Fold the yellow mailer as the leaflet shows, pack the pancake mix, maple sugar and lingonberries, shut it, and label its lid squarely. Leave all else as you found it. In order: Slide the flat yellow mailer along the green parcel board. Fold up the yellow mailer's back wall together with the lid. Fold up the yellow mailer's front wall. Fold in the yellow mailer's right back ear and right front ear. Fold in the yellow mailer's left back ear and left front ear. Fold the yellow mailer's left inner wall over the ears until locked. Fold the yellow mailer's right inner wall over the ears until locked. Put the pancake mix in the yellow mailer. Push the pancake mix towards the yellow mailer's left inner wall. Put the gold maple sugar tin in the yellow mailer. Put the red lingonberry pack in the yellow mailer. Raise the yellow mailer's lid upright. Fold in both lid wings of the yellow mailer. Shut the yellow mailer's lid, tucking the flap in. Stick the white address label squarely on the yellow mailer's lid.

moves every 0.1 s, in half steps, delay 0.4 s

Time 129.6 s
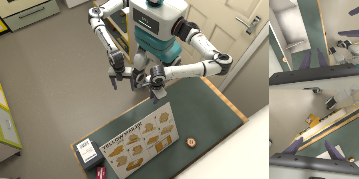C561 R472753394507599484599491486099e436679473 L515738366500600500455500589027e590673380

R504500499 L504500499 B501500500
B503500501
B504500500
B506500499
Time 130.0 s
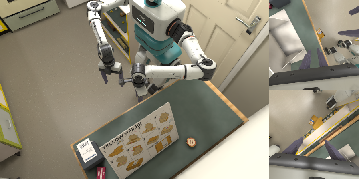C561 R458753403505598483596490474099e432679486 L498738370500600500467500595027e572673373

B507500499
B508500499
B509500499
B510500498
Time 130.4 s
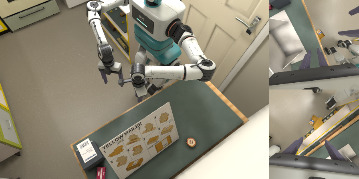C561 R458753403505598483596490473099e432679485 L497738369500600500468500595027e572673372

B510500498
B510500499
B510500499
B509500499
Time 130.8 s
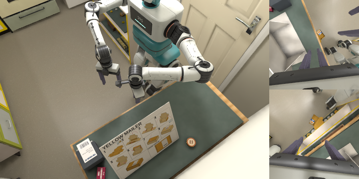C561 R455753401505598483596490473099e429679483 L494738367500600500468500595027e569673370

B509500498
B508500499
B507500499
B506500499
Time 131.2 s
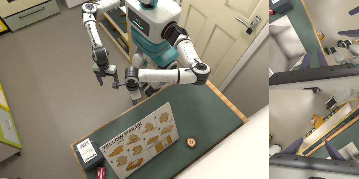C561 R451753398505598483596490472099e425679481 L489738365500600500469500595027e565673367

B505500499
B503500500
hold
hold
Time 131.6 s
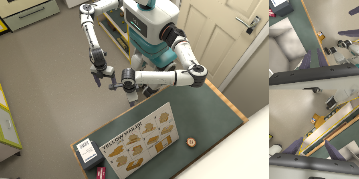C561 R447753396505598483595490472099e423679479 L486738363500600500469500595027e561673365

B501500500
hold
hold
B501500499
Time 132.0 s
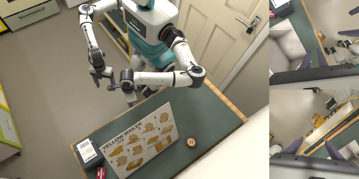C561 R446753396505598483595490472099e421679478 L485738362500600500469500595027e560673364

B502500499
B503500500
B503500500
B503500499
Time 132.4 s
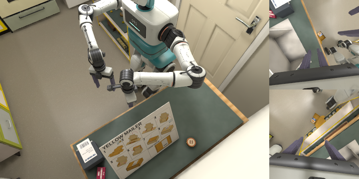C561 R446753395505598483595490472099e421679478 L484738362500600500469500595027e560673364

B503500499
B503500500
B504500500
B504500499
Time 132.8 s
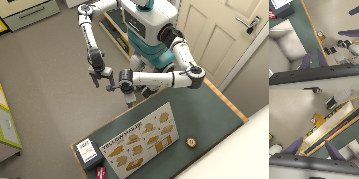C561 R445753395505598483595490472099e420679478 L484738361500600500469500595027e559673363

B504500499
B504500500
B505500500
B505500499
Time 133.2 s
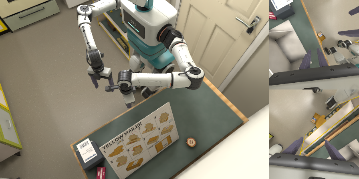C561 R444753394505598483595490471099e419679477 L482738360500600500469500595027e557673362

B505500499
B505500499
B505500499
B505500499
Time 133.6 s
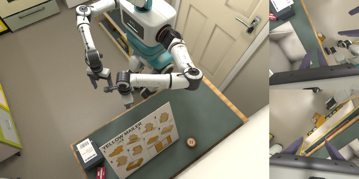C561 R442753393505598483595490471099e418679476 L481738359500600500469500595027e556673361

B505500499
B506500499
B506500500
B505500500
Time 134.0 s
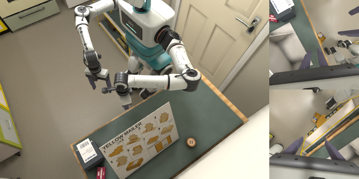C561 R440753392505598483595490471099e416679475 L478738358500600500470500595027e553673359

B505500499
B505500499
B505500499
B505500499
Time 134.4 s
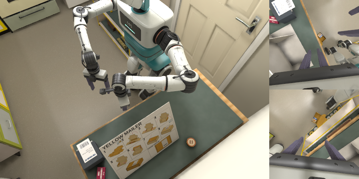C561 R438753391505598483595490471099e414679474 L476738356500600500470500595027e551673358

B505500499
B505500500
B505500500
B505500499
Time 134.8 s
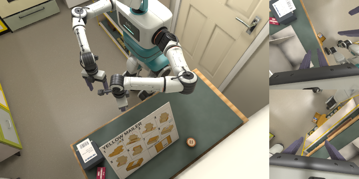C561 R436753389505598483595490471099e412679473 L474738355500600500470500595027e549673356

B504500499
B504500499
B503500500
B503500500
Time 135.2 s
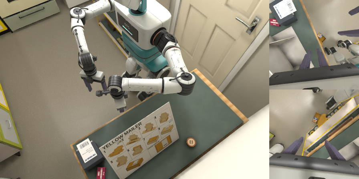C561 R434753388505598483595490470099e410679471 L472738354500600500470500595027e547673355

B503500500
B503500499
B503500499
hold
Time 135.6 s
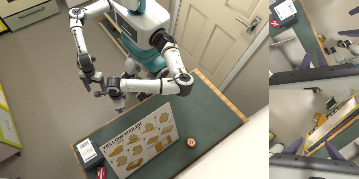C561 R432753387505598483595490470099e409679471 L470738353500600500471500596027e545673354

B502500500
hold
hold
B501500500
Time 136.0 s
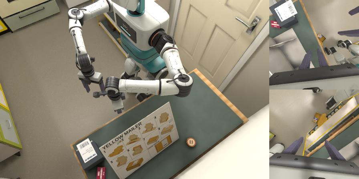C561 R431753387505598483595490470099e408679470 L469738352500600500471500596027e544673353

hold
hold
B501500500
B503500499
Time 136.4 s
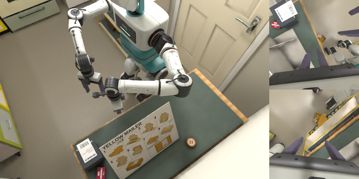C561 R431753386505598483595490470099e407679470 L469738352500600500471500596027e544673353

B505500499
B507500499
B508500499
B509500499
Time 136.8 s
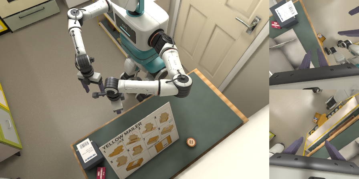C561 R430753386505598483595490470099e407679469 L468738352500600500471500596027e543673352

B509500499
B510500499
B510500498
B510500498
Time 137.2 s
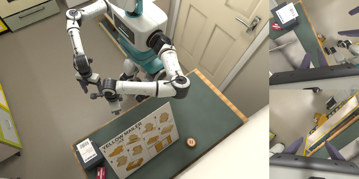C561 R428753385505598483595490470099e405679468 L466738350500600500471500596027e541673351

B509500499
B509500499
B508500499
B507500499
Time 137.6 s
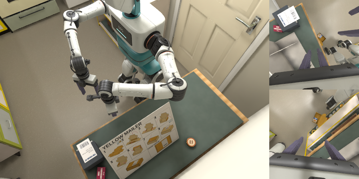C561 R424753382505598483595490469099e401679466 L462738348500600500471500596027e537673348

B506500499
B505500499
hold
B501500500
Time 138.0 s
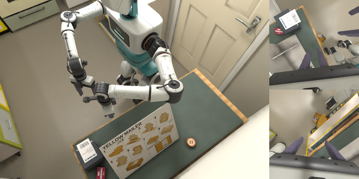C561 R420753380505598483595490469099e398679464 L458738345500600500472500596027e533673346

B501500500
B502500500
B504500499
B505500499
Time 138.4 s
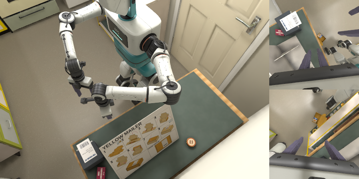C561 R418753379505598483594490469099e396679463 L456738344500600500472500596027e531673344

B507500499
B508500499
B509500499
B509500499
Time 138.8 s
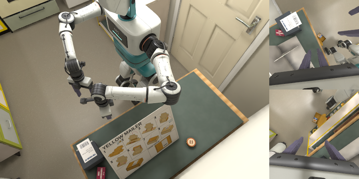C561 R418753379504598483594490469099e396679463 L455738344500600500472500596027e530673344

B510500498
B510500498
B510500499
B510500499
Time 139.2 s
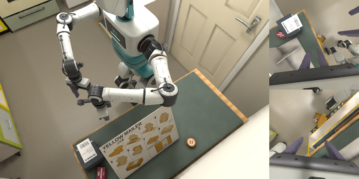C561 R415753377504598483594490468099e393679461 L452738342500600500472500596027e527673342

B509500499
B508500499
B507500499
B506500499
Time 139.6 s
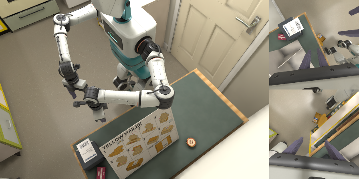C561 R411753375504598483594490468099e389679459 L448738340500600500473500596027e523673339

B504500499
B502500499
hold
B501500500
